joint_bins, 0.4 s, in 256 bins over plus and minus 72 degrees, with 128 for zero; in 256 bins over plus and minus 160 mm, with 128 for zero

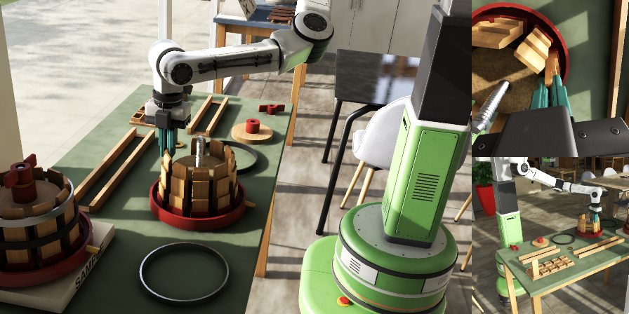R joints -99 60 81 67 -59 -86 -55, 607 480 135, 0 0 -100, 100 -3 0, 8. Torso joints 582. Base. Camera 290 1507 692, 13 -88 -47, -98 -18 7

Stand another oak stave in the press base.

128 128 128 128 128 128 128 52 128 128 128 128
